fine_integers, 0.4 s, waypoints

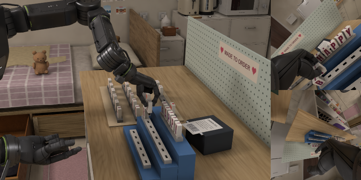R 453 -298 225, 94 22 25, 2 71 -71, 29, tips 12 11 104, 12 68 105, 5 37 62, -9 34 56, -18 33 50. L 590 127 143, 14 5 -99, -94 -29 -15, 10, tips 13 -29 104, 20 -51 105, 5 -51 104, -8 -36 47, -18 -35 43. Base. Camera 650 -930 627, -9 92 -38, 99 10 1
45349,-29773,22478,-6711,11513,-4995,2888,1231,1081,10431,1247,6775,10541,528,3682,6236,-851,3386,5553,-1835,3284,5015,59033,12743,14270,-24290,17864,-1310,993,1266,-2852,10430,1960,-5098,10486,513,-5111,10445,-847,-3552,4675,-1836,-3514,4286,0,0,0

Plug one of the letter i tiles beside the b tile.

45409,-29699,22470,-6685,11522,-4961,2913,1236,1078,10432,1250,6793,10542,530,3687,6172,-856,3403,5506,-1816,3280,5018,58968,12595,12799,-24293,17890,-1324,0,1355,-4016,10037,1913,-4599,10304,491,-4677,10266,-869,-3528,4690,-1762,-3420,4376,-7,12,0
